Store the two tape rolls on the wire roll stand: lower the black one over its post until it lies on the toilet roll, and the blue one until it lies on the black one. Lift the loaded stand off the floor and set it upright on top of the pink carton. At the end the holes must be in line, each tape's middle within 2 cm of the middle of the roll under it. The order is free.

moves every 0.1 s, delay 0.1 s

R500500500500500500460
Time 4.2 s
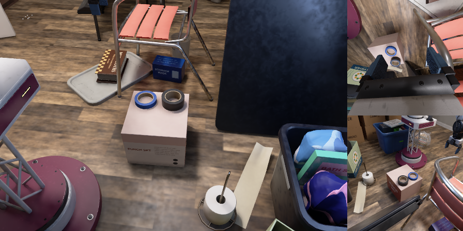C547 R416625533500600500513500599094e391436466

R505505496500498500460
R514514491500496500460
R524524485500492500462
R531531480500489500500
R534534477500487500500
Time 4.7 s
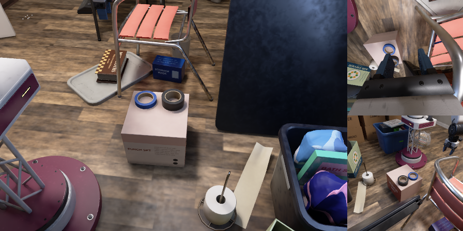C547 R423632529500600500504500600050e396440467

R536534477500486500500
R536534477500484500500
R535535476500484500500
R535535476500484499500
R536535478501483499500
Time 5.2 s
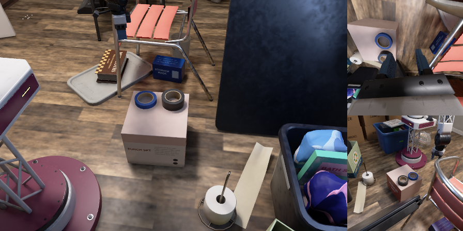C547 R442651516499600500476500597048e413453469

R536535477500483500500
R535535476500483500500
R535534477500483499500
R535535477500483499500
R536534477500483500500
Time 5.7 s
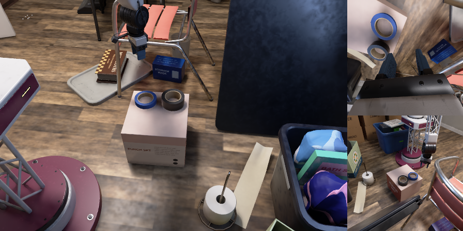C547 R461669504500600500447500585048e432468468

R536534476500484500500
R536535477500485499500
R535535477500485499500
R533533478500486500500
R530530480500489500500
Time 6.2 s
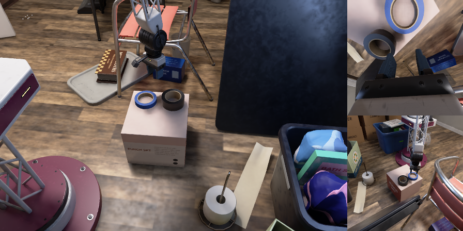C547 R480688491500600500424500566048e451485464

R524523484500492500500
R517516490500494499500
R510509494
R506506496500499500500
R504503498500499500500
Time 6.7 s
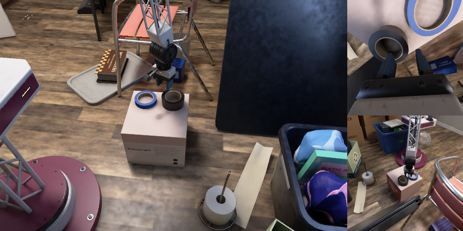C547 R490698484500600500417500556048e461496460

hold
hold
R500501500
R500510500
R500520501
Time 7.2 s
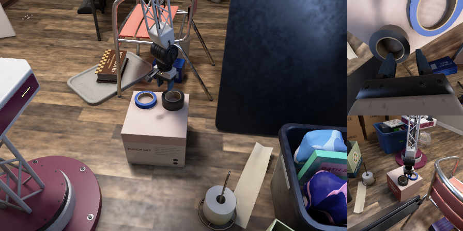C547 R490699484500600500417500556048e462497459

R500528501
R500530501
R500525500
R500518500
R501509501
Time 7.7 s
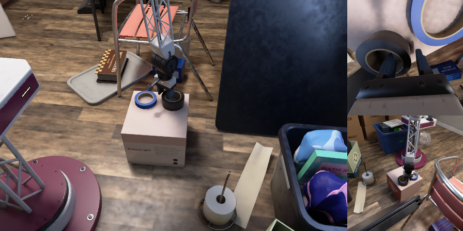C547 R490712484500600499417500556048e465509462

hold
hold
R500499500501500500460
R500500500501500500460
R500500500500500500460
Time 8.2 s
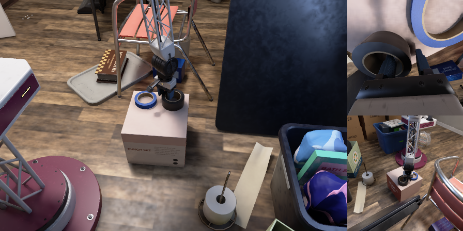C547 R490714484500600500417500556047e465511462

R500500500500500500460
R500500500500500500500
hold
hold
hold
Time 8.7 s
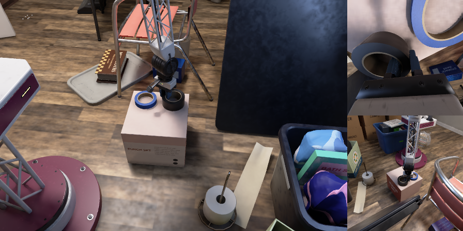C547 R490714484500600500417500556023e466511462

hold
hold
R500488500
R501475498
R505462491
R509456482
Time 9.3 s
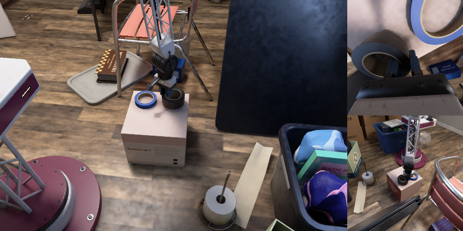C547 R491709484500600500417500556023e465507461

R513460471
R517469461499500500500
R520478455499500499500
R522484453
R522490451
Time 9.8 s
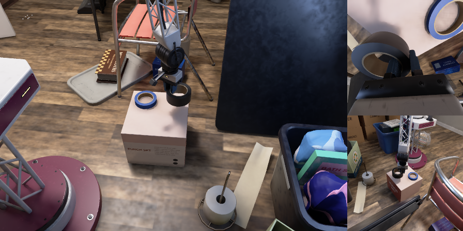C547 R498691467501600500417500556023e468489446

R522494450499500499500
R522496450
R522497450499500499500
R522498450
R523498450499500499500
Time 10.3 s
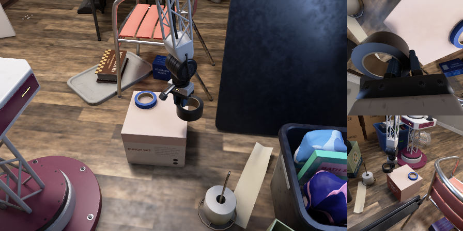C547 R509688441502600499417502556023e478485426

R523498450
R523498450499500499500
R522498450
R522497451499500499500
R522497451
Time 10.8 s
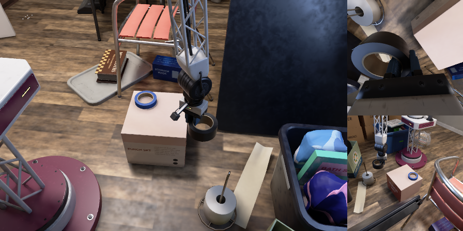C547 R521687414502600499417503555023e487484404

R523497451499500499500e513499461
R523498450e513500461
R523498451499500499500e510500461
R521498455
R518497461
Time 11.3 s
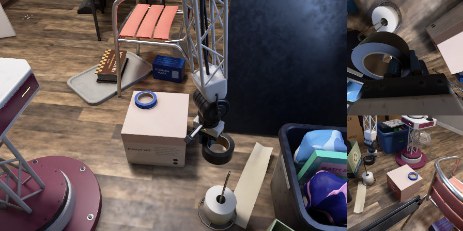C547 R532686387503600498417504555023e494484383

R513497471
R509498481
R505500489
R503500493
R501499497500500499500
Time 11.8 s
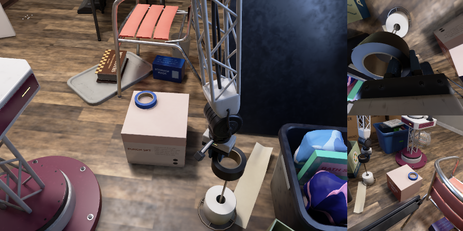C547 R538685373504600497417504555023e496485372

hold
hold
R500500500
R500502500
R500512500
R500524500
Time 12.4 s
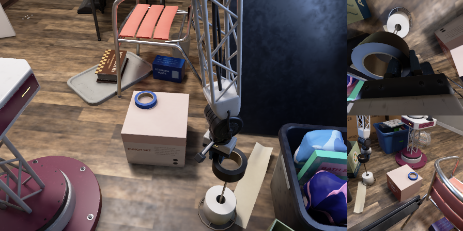C547 R539686372504600498417505555023e496485371

R499537501
R500546501
R500550501
R500550500
R500551500
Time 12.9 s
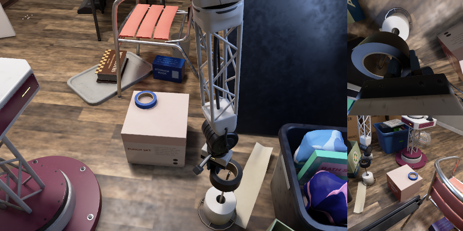C547 R539706372504600497417505555023e502504372

R500551501
R501550501
R500549500
R501543499
R501535499
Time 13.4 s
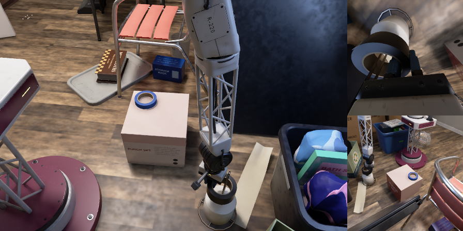C547 R539734373504600497417505555023e507530372

R502523499
R501514500
R502506500
hold
hold
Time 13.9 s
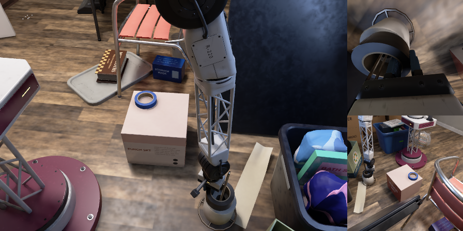C547 R539746373504600498417505555023e507542372

R501501500499500500515
hold
hold
hold
hold
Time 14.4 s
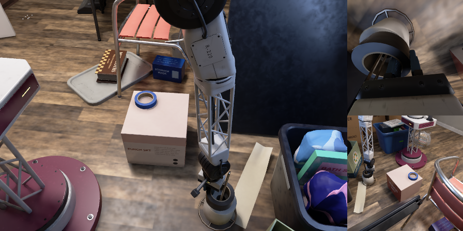C547 R539746373504600497417505555030e507542372

hold
hold
hold
R499488501
R497475502
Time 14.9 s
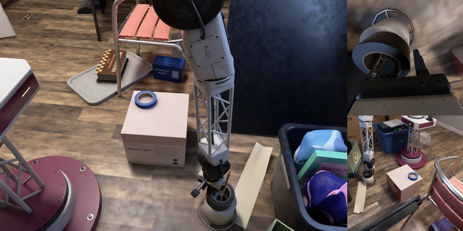C547 R539746372504600497417505555038e506543372

R495461505
R490455510
R485455519
R478461527
R473469535
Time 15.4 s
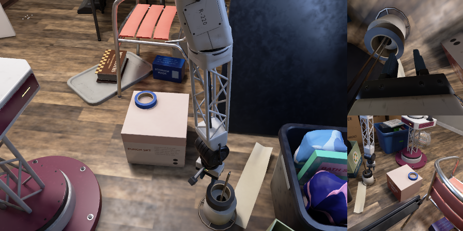C547 R535726377505600497417506555038e501523376

R471476539500500500510
R469483541
R468488542501500501500
R468492543
R467494544
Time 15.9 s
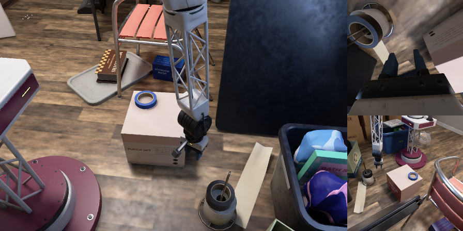C547 R520714398504600497417505555046e488511393

R467495544
R467495544501500501500
R468495544
R468495544501500501500
R467496544
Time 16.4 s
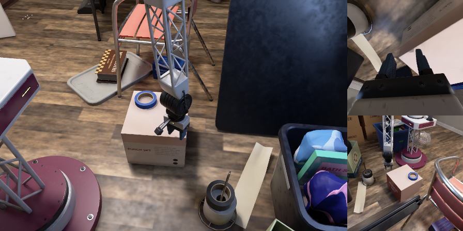C547 R503711422503600498417504555048e476507413

R467496544501500501500
R468495544
R468495544501500501500
R467495543
R468495543500500501500
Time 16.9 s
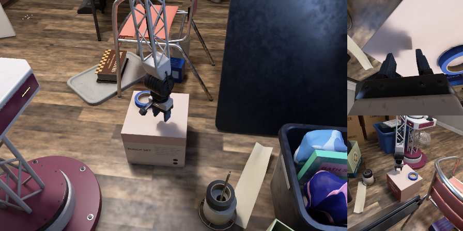C547 R485709446502600499417502556048e464504433

R468495544500500501500
R467496544501500501500e487493548
R467496544501500501500
R468496543
R471496540
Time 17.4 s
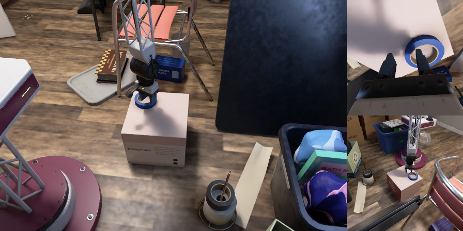C547 R468706470501600500417501556048e453501456

R475496535
R481497525
R487498517
R493499510
R496500506
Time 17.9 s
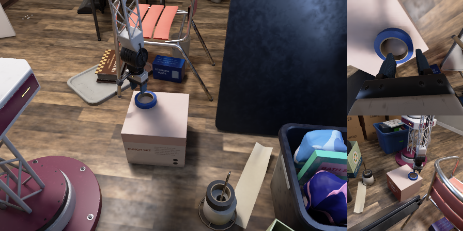C547 R457704486500600500417501556048e442500468

R498500503
hold
hold
hold
R500510500
R500521500
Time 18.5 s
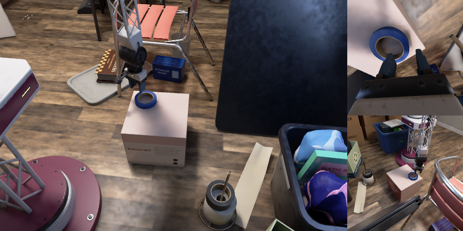C547 R456704488500600500417500556048e441500470

R499529499
R500529500
R500525500
R500517500
R500509500
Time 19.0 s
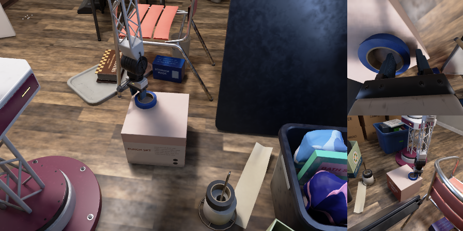C547 R456717488500600500417500556048e443512472

hold
hold
R500500500500500500460
R500500500500500500460
R500500500500500500460
hold
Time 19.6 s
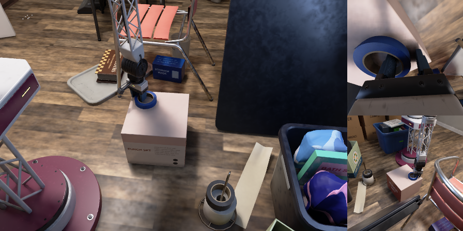C547 R456719488500600500417500556048e443514473

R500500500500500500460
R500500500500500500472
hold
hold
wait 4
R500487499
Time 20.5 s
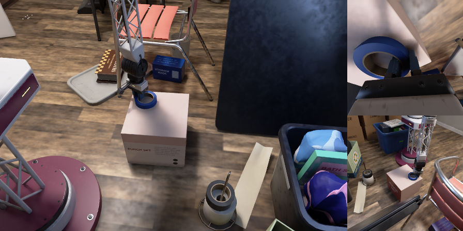C547 R456719488500600500417500556021e443514473

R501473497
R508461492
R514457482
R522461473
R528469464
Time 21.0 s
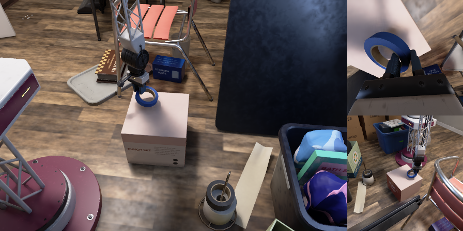C547 R460703482501600500417500556026e444500467

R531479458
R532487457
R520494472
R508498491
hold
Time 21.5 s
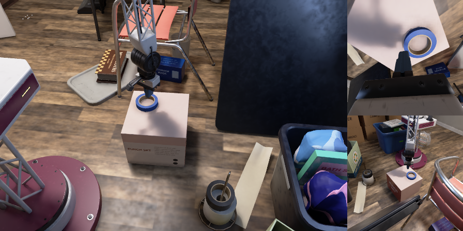C547 R472694464500600500417500556000e456489450

R500500500
R500500500500500500540
R496503506500500500540
R489507514500500500540
R480512523500500500540
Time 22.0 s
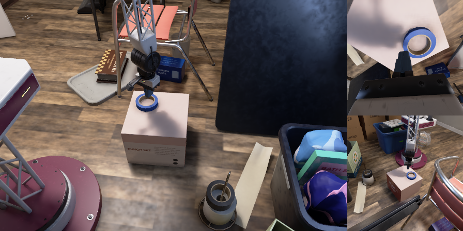C547 R471695466500600500417500556006e455490451

R475515529500500500535
R475515529
R479513525
R484510518
R489507512
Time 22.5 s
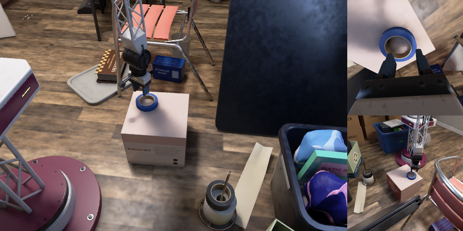C547 R460702480500600500417500556048e446497463

R494503508
R496502505
hold
hold
R500500500
hold
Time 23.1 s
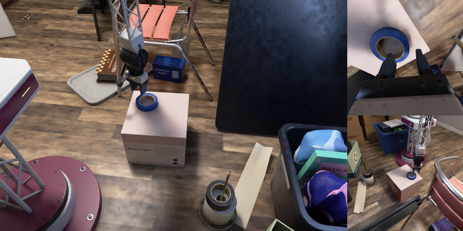C547 R457704483500600500417500556048e443499467

hold
R500507500
R500517500
R500526500
R500530500
R500527501
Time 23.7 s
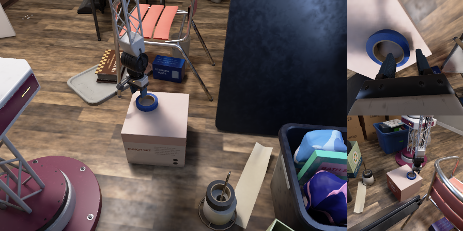C547 R457710483500600500417500556048e445505468

R500520500
R500511500
hold
hold
R500500500500500500460
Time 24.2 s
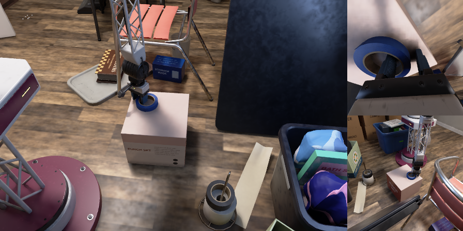C547 R457719483500600500417500556048e446514470

R500500500500500500460
R500500500500500500460
hold
R500500500500500500467
hold
hold
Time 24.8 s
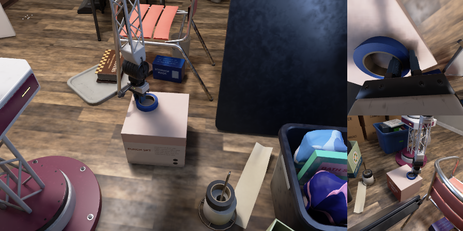C547 R457719483500600500417500556021e446514470

hold
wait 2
R501488499
R502474498
R507462492
R512457483
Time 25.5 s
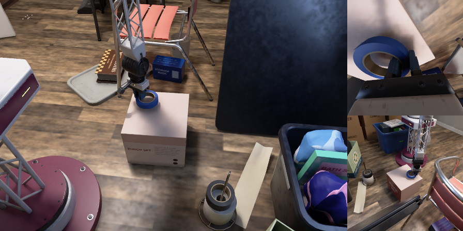C547 R458712482500600500417500556021e445509468

R520461474
R527469466
R530478460
R532485458499500499500
R534491457
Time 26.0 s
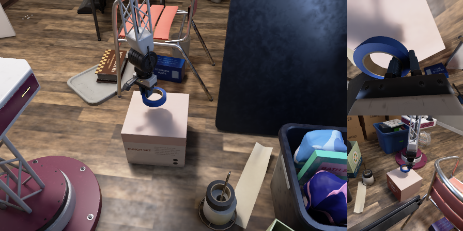C547 R470695465500600500417500556021e454491454

R534495456
R533497456
R534498456499500499500
R535498456
R534498456
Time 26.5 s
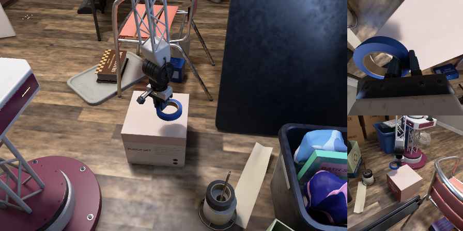C547 R488693441502600499417502556021e466489432

R534498457
R534498456499500499500
R535498456
R535497457
R534498456499500499500
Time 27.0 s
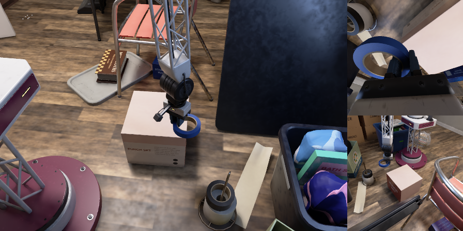C547 R506692417502600498417503556021e478488411

R534498456
R534498456
R534498456
R534498456499500499500
R534498457
